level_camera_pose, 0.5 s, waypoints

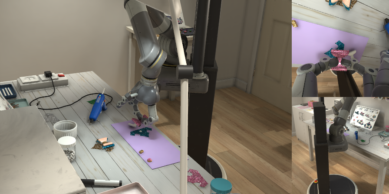R 10 672 1327, -11 98 15, -61 -19 77, 5, tips 0 -17 158, 30 118 162, 0 11 160, -30 118 162. Base. Camera 1478, 2 39 92, 100 -4 0
R502668582489598515439481577005t500500500i500500500m500500500r500500500 B500500500

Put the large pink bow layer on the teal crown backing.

R502671583489598515443481580002t500501500i500500499m500498499r500500499
